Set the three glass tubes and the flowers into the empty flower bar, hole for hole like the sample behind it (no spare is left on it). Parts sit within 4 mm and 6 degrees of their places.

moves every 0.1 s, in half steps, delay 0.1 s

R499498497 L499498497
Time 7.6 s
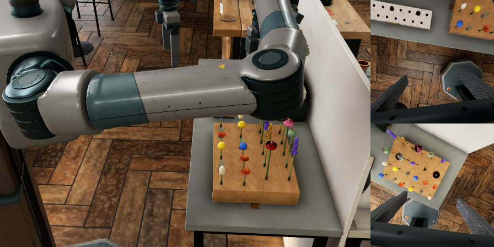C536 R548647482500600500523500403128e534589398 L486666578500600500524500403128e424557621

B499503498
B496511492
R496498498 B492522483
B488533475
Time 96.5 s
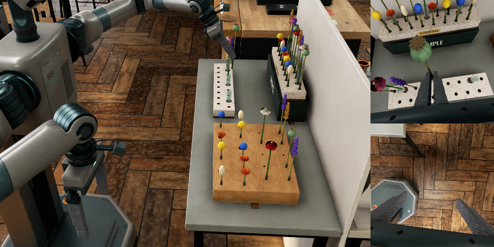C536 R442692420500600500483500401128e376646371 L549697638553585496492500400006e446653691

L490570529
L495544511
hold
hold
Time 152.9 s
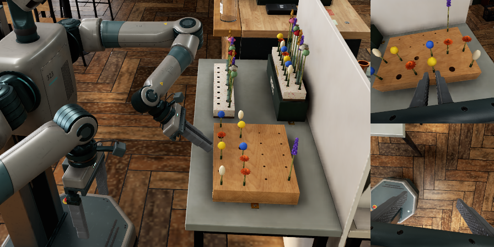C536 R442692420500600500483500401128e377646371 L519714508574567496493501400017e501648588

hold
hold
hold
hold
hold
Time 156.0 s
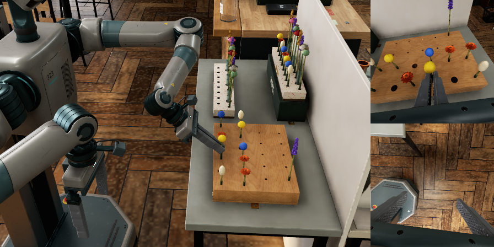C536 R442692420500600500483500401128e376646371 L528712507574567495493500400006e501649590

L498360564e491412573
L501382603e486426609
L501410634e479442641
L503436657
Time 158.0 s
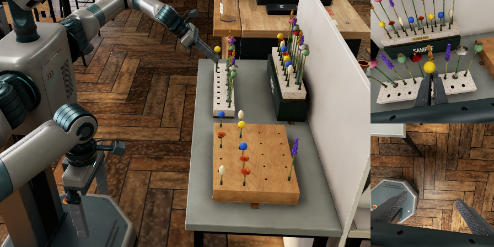C536 R442692420500600500483500401128e376646371 L532693628574567494493500400006e432649697

L516528675
Re504500497 L518534672e413524518
L520538664
L520546641
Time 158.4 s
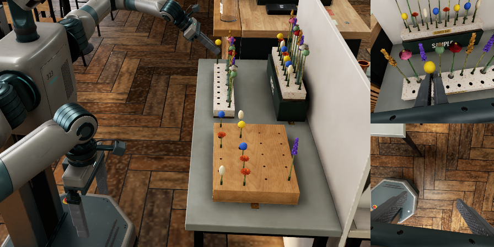C536 R442692420500600500483500401128e376646371 L535698655574567494493500400006e413653702

L516552613
L509556571503500499500
L504550538
L498536513
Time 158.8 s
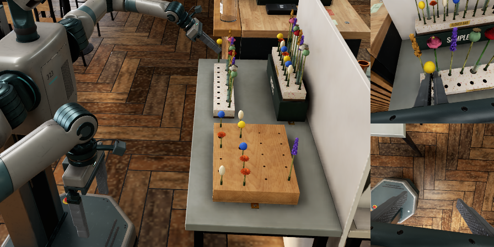C536 R442692420500600500483500401128e377646371 L538707672574567494492500400006e407655703

L498518504
hold
hold
hold
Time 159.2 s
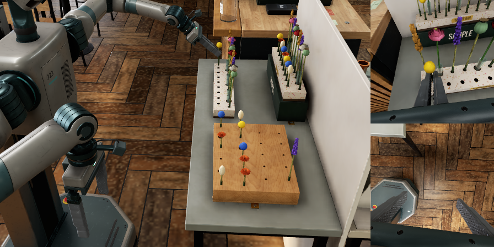C536 R442692420500600500483500401128e377646371 L538710673574567495492501400006e407655703

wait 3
L499498497
hold
L499498497
hold
hold
L497504496
L497514496
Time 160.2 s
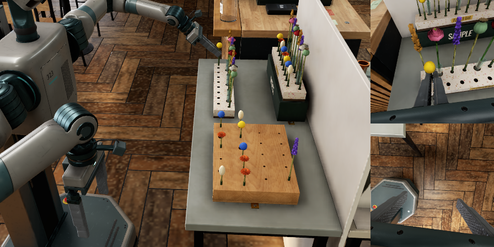C536 R442692420500600500483500401128e377646371 L538710673574567495492501400006e408655703

L497528496503500499500
L498538499
L498542499
L497542501500500500500
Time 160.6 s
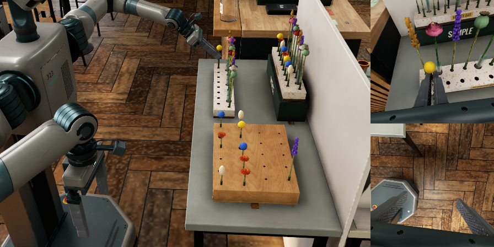C536 R442692420500600500483500401128e377646371 L538714673575567495492501400006e408655703

L497534501
L498522499
hold
L498502499500500500511
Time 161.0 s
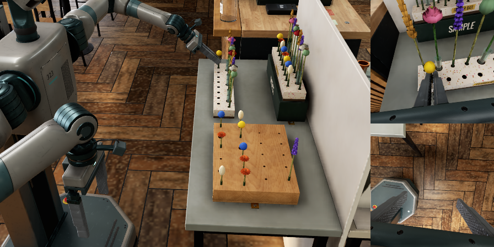C536 R442692420500600500483500401128e377646371 L538720673574567495492502400006e409655703

hold
hold
hold
L498498499
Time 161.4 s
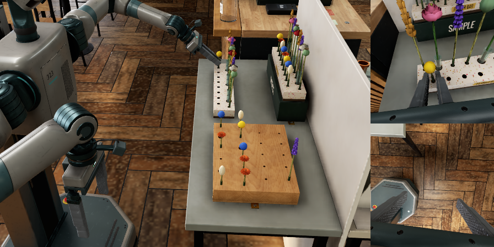C536 R442692420500600500483500401128e377646371 L538721673574567495492501400017e410655703

hold
hold
hold
L478488500
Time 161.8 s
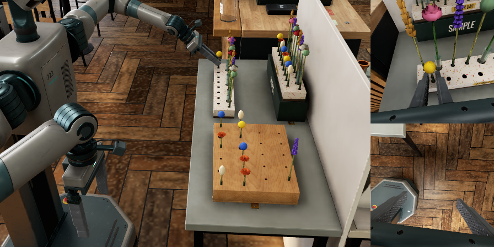C536 R442692420500600500483500401128e377646371 L538721673574567495493501400017e410655703

L458480499
L443472485e446510505
L443470463e454512504
L455472420
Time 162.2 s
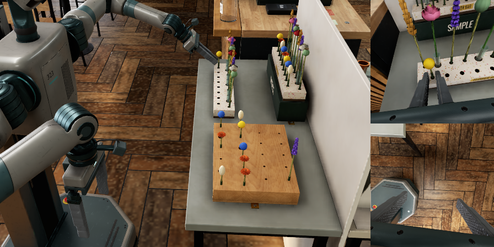C536 R442692420500600500483500401128e377646371 L533719672574567495493502400017e405656703

L470476380
L483480349
L491482333
L496482327
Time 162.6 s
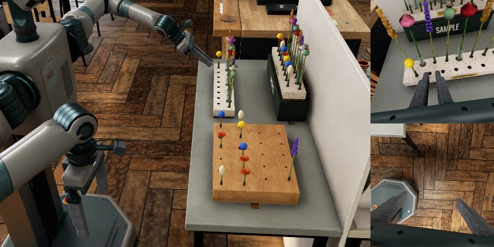C536 R442692420500600500483500401128e377646371 L527715657574567496493502400017e406656703

L499482326
Re500502500 L499482326e659472453
L497484325e671470437
L494480326498500499500e677464420
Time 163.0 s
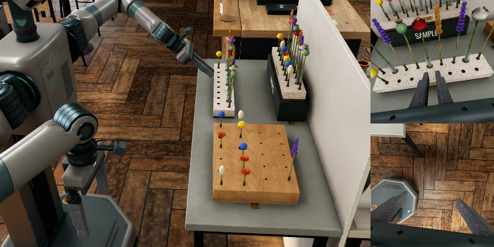C536 R442692420500600500483500401128e377646371 L527713629574567496493502400017e427653699

L492480327
L490480326
L489480327
L487482327e667476350
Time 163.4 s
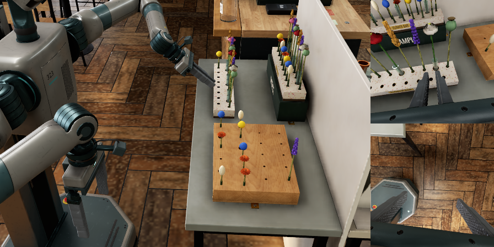C536 R442692420500600500483500401128e377647371 L527710601575566496493501400017e455648685

L485482326e656476338
L483482327e641478322
L481486326e625486314
L478492327e608494308
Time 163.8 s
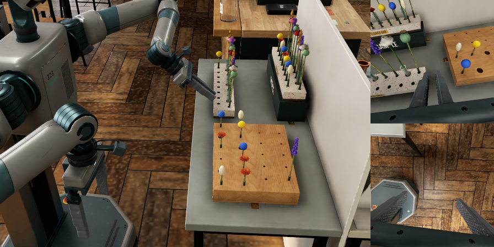C536 R442692420500600500483500401128e377647371 L525707574575566495493501400017e481644660

L476496328e590500304
L473506328e573508306
L472516335497500501500e553516310
L479526353
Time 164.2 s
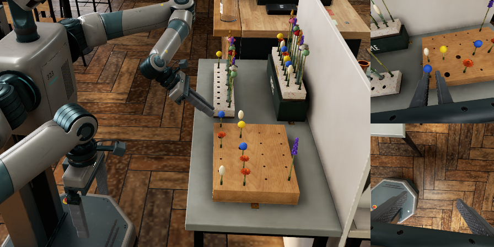C536 R442692420500600500483500401128e377646371 L522706546574567496493501400017e496644628

L488534380
L501536420
L513534455
L513522482
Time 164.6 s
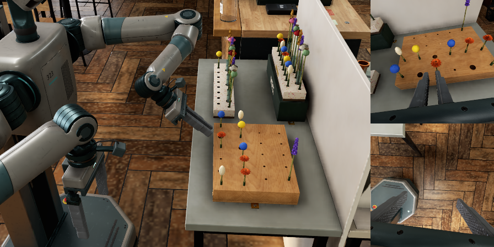C536 R442692420500600500483500401128e377646371 L519712525574567495493501400017e501648605

hold
L503502499
hold
hold
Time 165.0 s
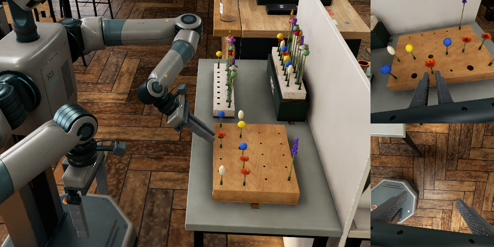C536 R442692420500600500483500401128e377646371 L521715522574567495493500400017e501651603

hold
hold
hold
L498498504
L497500505
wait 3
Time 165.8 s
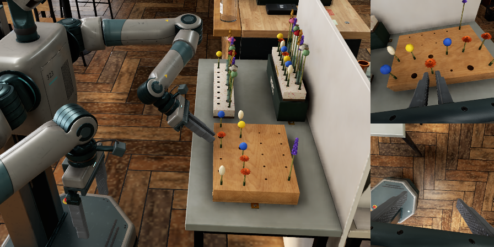C536 R442692420500600500483500401128e377646371 L521715523574567495493500400017e501651603

L499498502
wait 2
L515512501
L531526500e500512504
L543536499e499518506
L543536499e499516502
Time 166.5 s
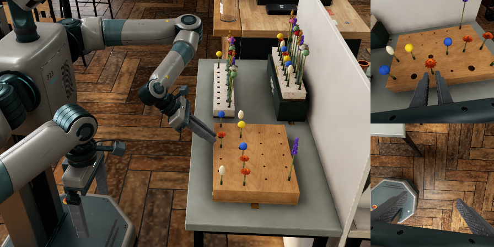C536 R442692420500600500483500401128e377646371 L523716523574567495493500400017e501652604

L530526499e500514504
L515514501
L506506501
hold
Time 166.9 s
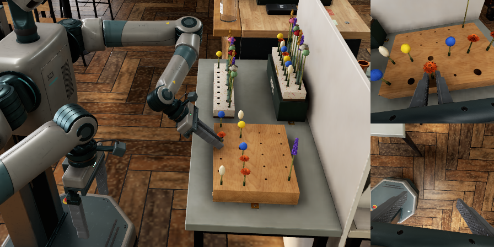C536 R442692420500600500483500401128e377647371 L529721522574567495493500400017e501654604

hold
L499498502500500500490
hold
hold
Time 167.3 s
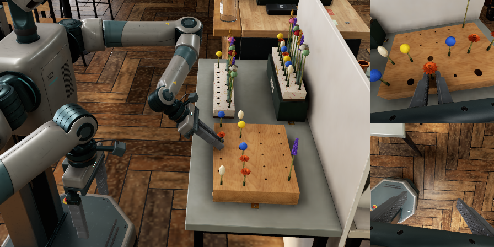C536 R442692420500600500483500401128e377647371 L529722522574567495493500400012e501654604

hold
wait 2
L497472501
L498442504
L498402504e498436513
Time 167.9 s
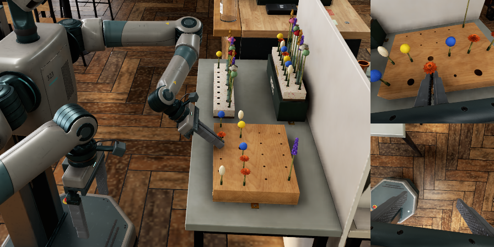C536 R442692420500600500483500401128e377647371 L529721522574567495493500400006e501654604

L499374511e494416517
L500366536e489412546
L500372569e480416577
L501392607e470434619
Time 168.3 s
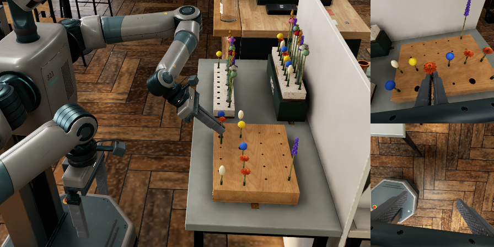C536 R442692420500600500483500401128e377647371 L529704523574567495493500400006e500642608

L503416640e457450651
L503442662e444474669
L502462673e429488681
L500478676e414502683
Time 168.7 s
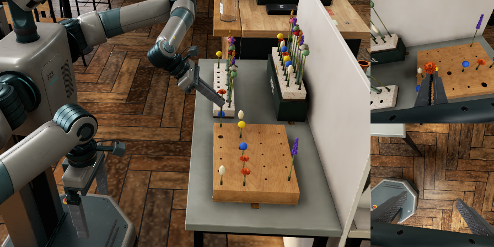C536 R442692420500600500483500401128e377647371 L530689543574567495493500400006e494633629

L499490678e400514680
L501498679e385526680
L501504679e371538671
L501510679e359544660
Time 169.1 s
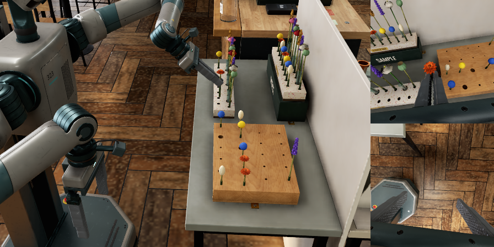C536 R442692420500600500483500401128e376647371 L531687570574567494493500400006e480634659

L501514679e348548646
L501518679e337544632
L504520678
L506520677
